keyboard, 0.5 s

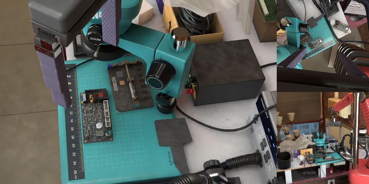R -49 484 375, 2 100 0, -48 1 -88, 119. Camera 733, 4 82 57, 100 -5 0

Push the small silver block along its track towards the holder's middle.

> d31 f30 s30 k1 q11 l13 x67
